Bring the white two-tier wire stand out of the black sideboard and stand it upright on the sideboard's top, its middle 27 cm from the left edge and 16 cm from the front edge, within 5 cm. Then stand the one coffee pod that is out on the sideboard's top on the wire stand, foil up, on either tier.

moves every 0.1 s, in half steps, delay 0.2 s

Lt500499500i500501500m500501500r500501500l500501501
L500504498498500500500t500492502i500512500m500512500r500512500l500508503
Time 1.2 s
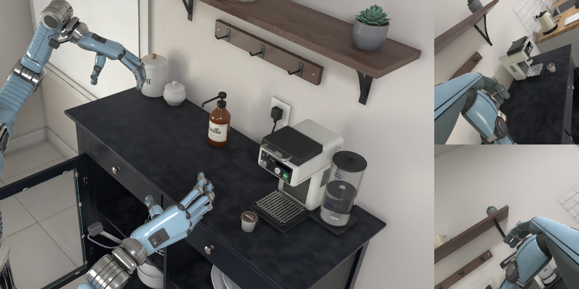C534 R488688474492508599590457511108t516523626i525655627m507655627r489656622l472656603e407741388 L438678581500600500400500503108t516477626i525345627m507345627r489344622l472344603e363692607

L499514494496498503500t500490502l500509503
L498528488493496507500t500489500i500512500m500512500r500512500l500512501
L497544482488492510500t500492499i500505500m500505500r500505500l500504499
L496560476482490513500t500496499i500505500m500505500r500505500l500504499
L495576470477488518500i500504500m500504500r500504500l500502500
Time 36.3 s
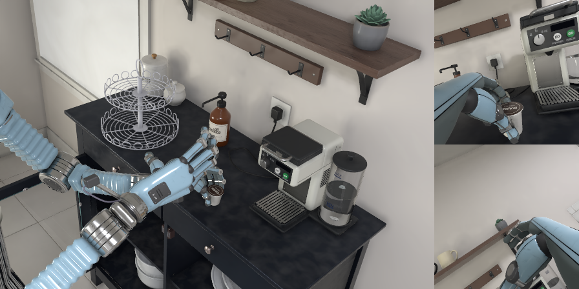C534 R488657474492508599590457511108t516523626i525655627m507655627r489656622l472656603e404706388 L511737534551586497451527417040t516439627i525381627m506384627r489387622l472384606e404728537

L441458576500484500500
L439458578500482500500
L439458578502484500500
L439460578502484500500e470512516
L437460579500482500500e472514505
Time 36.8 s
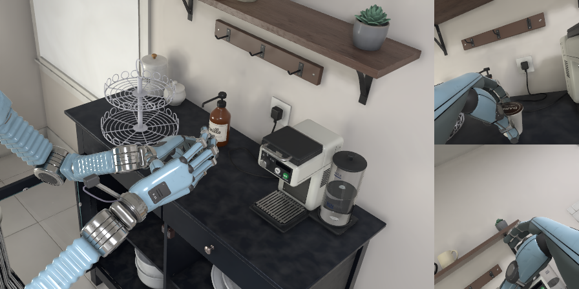C534 R488657474492508599590457511108t516523626i525655627m507655627r489656622l472656603e405706387 L494725554552586505463527411040t516439627i525381627m506384627r489387622l472384606e396731547

L437458579500482500500e477512496
L439458580502482500500e480510500
L439460580502482500500e485508495
L439460578502482500500e490506500
L439458578502482500500e497504496
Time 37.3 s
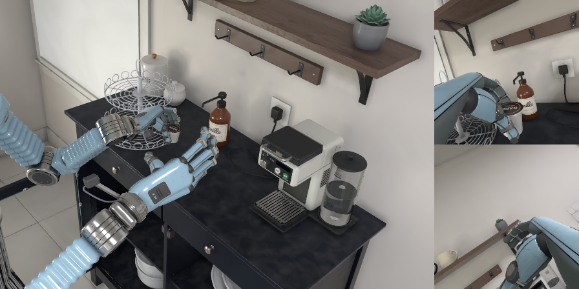C534 R488657474492508599590457511108t516523626i525655627m507655627r489656622l472656603e404705387 L477713576551585513477528407040t516439627i525382627m506384627r489387622l472384606e389734550

L439458578500482500500e500500500
L439460578500484500500e506498497
L439460578502482500500e507494507
L439466576502480500500e510494508
L439472578502478500500e509494506
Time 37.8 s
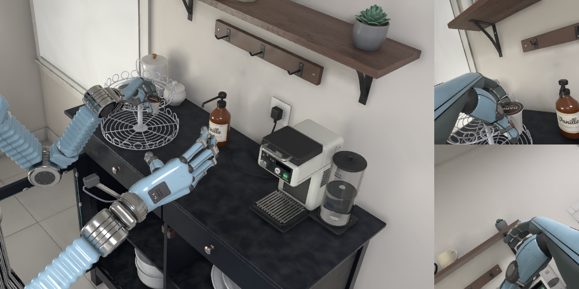C534 R488657474492508599590457511108t516523626i525655627m507655627r489656622l472656603e404705387 L459702598548585520492527404040t516439627i525382627m506384627r489387622l472384606e388735549

L439484576502476500500e501496514
L442494572502476500500
L450504560502478500500
L460508548502480500500
L471508532500484500500
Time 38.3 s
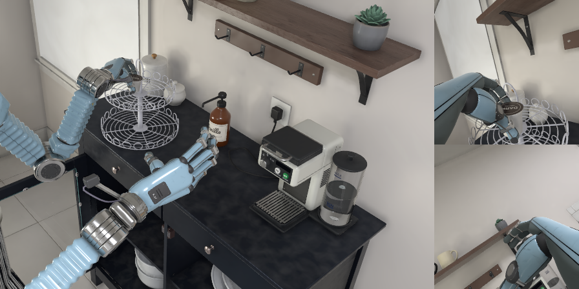C534 R488657474492508599590457511108t516523626i525655627m507655627r489656622l472656603e404705387 L442697619544585530512528405040t516439627i525382627m506384627r489387622l472384606e389733553

L483506519500490500500
L492502510
L496500503502498500500
hold
hold
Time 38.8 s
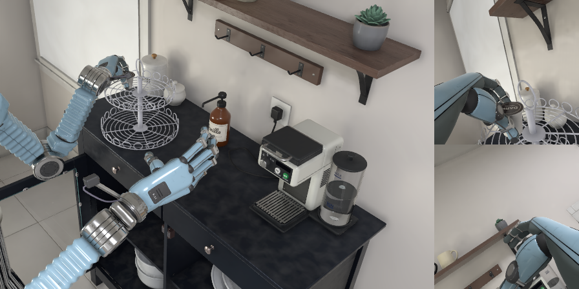C534 R488657474492508599590457511108t516523626i525655627m507655627r489656622l472656603e404705387 L437699626541584535521529407040t516439627i525382627m506384627r489387622l472384606e386733556

L502508498
L502516498
L502528498
L504538497
L504540497
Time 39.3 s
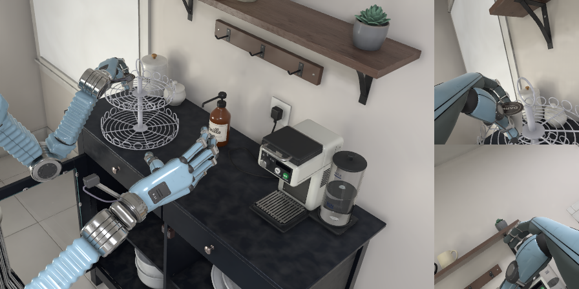C534 R488657474492508599590457511108t516523626i525655627m507655627r489656622l472656603e404705387 L437701626541584536521529407040t516439627i525382627m506384627r489387622l472384606e385734555

L502536498
L500526498
L500518498
L500512500
L500506500
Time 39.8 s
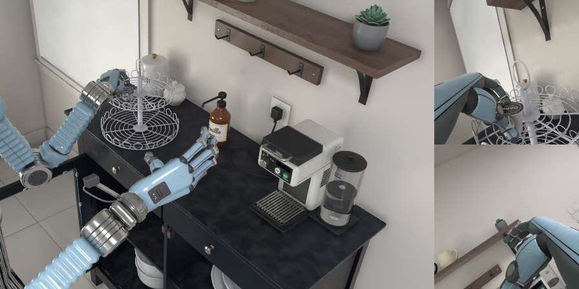C534 R488657474492508599590457511108t516523626i525655627m507655627r489656622l472656603e404705387 L438711625541584536521529407040t516439627i525382627m506384627r489387622l472384606e379738550

L500502500
L500502500498500500500
hold
hold
Li500503500
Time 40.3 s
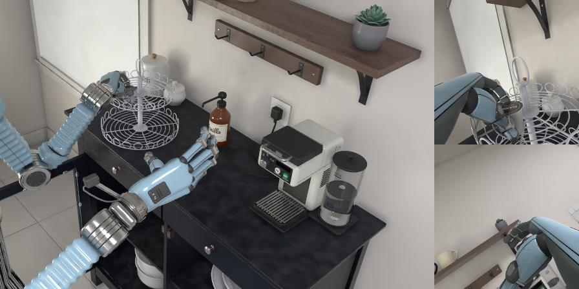C534 R488657474492508599590457511108t516523626i525655627m507655627r489656622l472656603e404705387 L438712625540584535521528407039t516439627i525382627m506384627r489387622l472384606e378738550

L500500500t500499500i500501500
Lt500501500i500499500m500499500r500499500l500499500
Lt500504500i500497500m500496500r500496500l500496500
Lt500506501i500495500m500494500r500494500l500494500
Lt500514500i500488500m500487500r500483500l500483500
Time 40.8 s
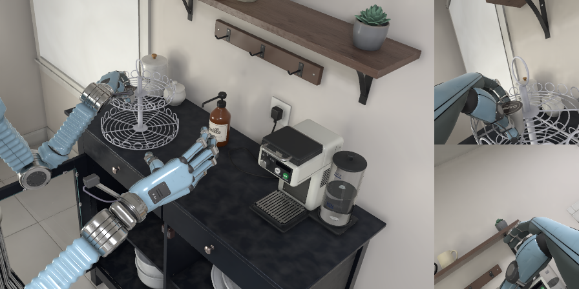C534 R488657474492508599590457511108t516523626i525655627m507655627r489656622l472656603e404705387 L438712625540585535521528407041t516439627i525380627m506383627r489387622l472384606e379738550

Lt500511500i500491500
Lr500489500
hold
Lt501501500
hold
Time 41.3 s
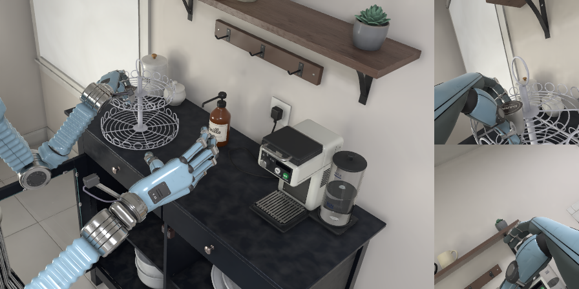C534 R488657474492508599590457511108t516523626i525655627m507655627r489656622l472656603e404705387 L438712625540585535521528407066t516452628i525370627m506370627r489369622l472366606e379738550

L500494500
L500486500t500501500
L500474500
L498462498
L489452498500496500500
L479444498500492500500
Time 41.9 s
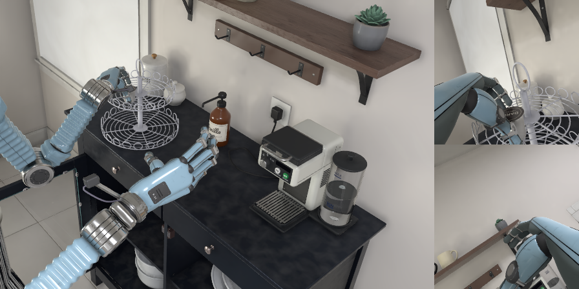C534 R488657474492508599590457511108t516523626i525655627m507655627r489656622l472656603e404705387 L438708625540585535521528407066t516453628i525370627m506370627r489369622l472366606e381737551

L466442494500486500500e540480509
L454444492502480500500e552480486
L450452491500480500500e557482469
L452462491500480500500e546482475
L462474495500484500500e530486484
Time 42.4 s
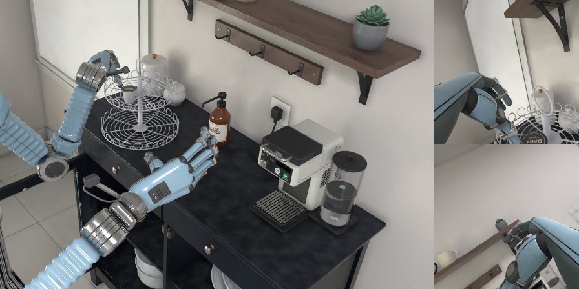C534 R488657474492508599590457511108t516523626i525655627m507655627r489656622l472656603e404705387 L429693624536584540533529410067t516453628i525370627m506370627r489369622l472366606e391732553

L475484498500490500500e520492488
L489492498500494502500
L498498498
hold
hold
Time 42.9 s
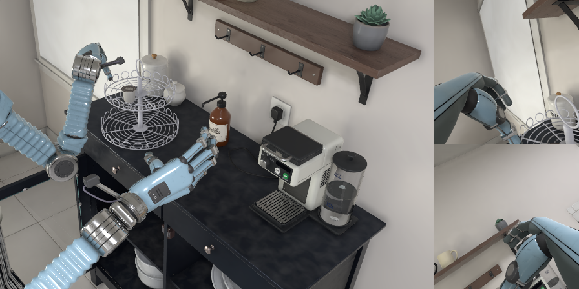C534 R488657474492508599590457511108t516523626i525655627m507655627r489656622l472656603e404705387 L422687623532584543542529414067t516453628i525370627m506370627r489369622l472366606e400729549

hold
hold
hold
hold
hold
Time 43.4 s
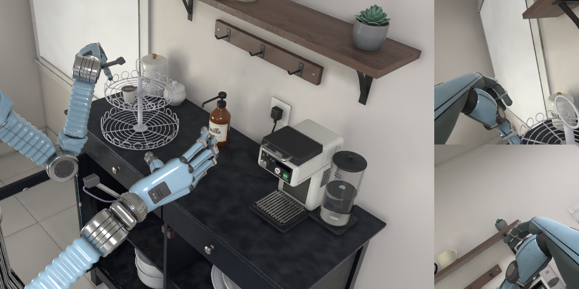C534 R488657474492508599590457511108t516523626i525655627m507655627r489656622l472656603e405705387 L422688623532584544542529414067t516453628i525370627m506370627r489369622l472366606e400729549

hold
hold
hold
hold
hold
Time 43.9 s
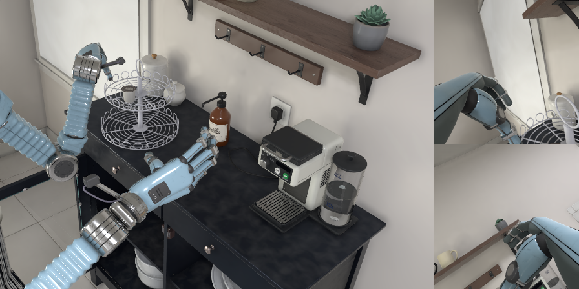C534 R488657474492508599590457511108t516523626i525655627m507655627r489656622l472656603e405705387 L422688623532584543542529414067t516453628i525370627m506370627r489369622l472366606e400729549

done
